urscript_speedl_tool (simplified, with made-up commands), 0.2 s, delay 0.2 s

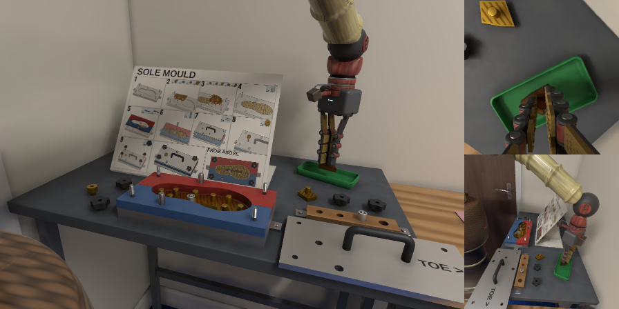R 264 258 694, 0 100 0, -47 0 88, 9. Camera 320, 1 35 94, 100 -3 0

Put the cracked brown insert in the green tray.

speedl(in_tool([0.003, 0.002, 0.013, 0.00, 0.01, -0.07]), a=5)
rq_move(255)
